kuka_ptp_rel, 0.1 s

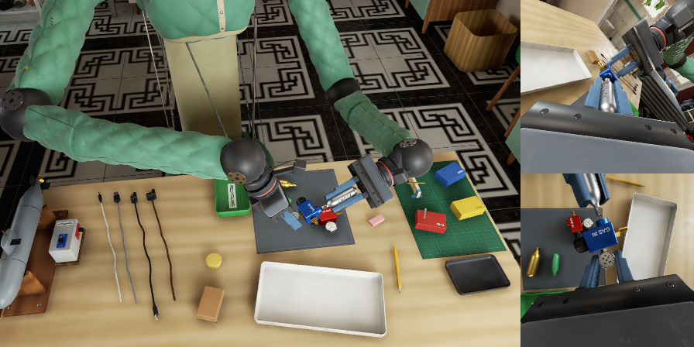R joints 71 26 -78 90 -102 64 -33, 857 72 135, 15 47 -87, 98 2 18, 27. L joints 28 18 -6 91 -89 80 149, 852 166 156, 19 -96 -23, -83 -28 49, 21. Torso joints 696. Camera 1373 -117 920, -64 15 -76, 24 97 -2

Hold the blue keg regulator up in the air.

R: GRIP(0.3)
L: PTP_REL {A1 -0.01, A2 -0.06, A3 -0.06, A4 0.00, A5 -0.06, A6 -0.06, A7 -0.01}
L: GRIP(0.1)
